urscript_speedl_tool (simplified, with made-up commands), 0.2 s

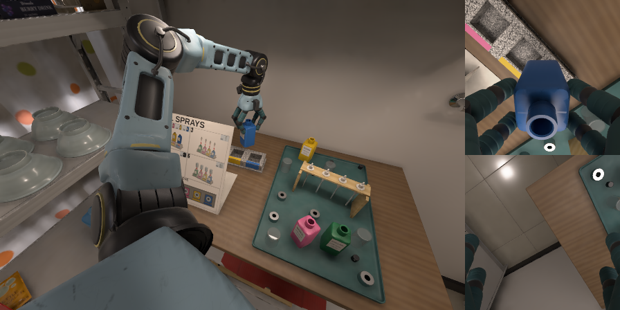R 504 252 40, 0 100 0, -58 0 82, 112, tips 19 -66 131, 19 66 131, -19 66 131, -19 -66 131. L 60 385 570, 0 100 -1, 91 0 42, 43, tips 19 29 131, 19 -30 131, -19 -30 131, -19 29 131. Base. Head 55 43. Camera 561, 0 68 73, 100 0 0

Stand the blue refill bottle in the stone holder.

right: speedl(in_tool([0.000, 0.000, 0.000, 0.00, 0.00, 0.00]), a=5)
right: rq_move(0)
right: set_thumb([0.000, 0.000, 0.000])
right: set_index([0.000, 0.000, 0.000])
right: set_middle([0.000, 0.000, 0.000])
right: set_ring([0.000, 0.000, 0.000])
left: speedl(in_tool([-0.080, 0.034, 0.060, -0.01, -0.01, -1.49]), a=5)
left: rq_move(192)
left: set_thumb([0.000, 0.000, 0.000])
left: set_index([0.000, 0.000, 0.000])
left: set_middle([0.000, 0.000, 0.000])
left: set_ring([0.000, 0.000, 0.000])
set_base([0.000, 0.000, 0.00])
set_head([0.00, 0.00])
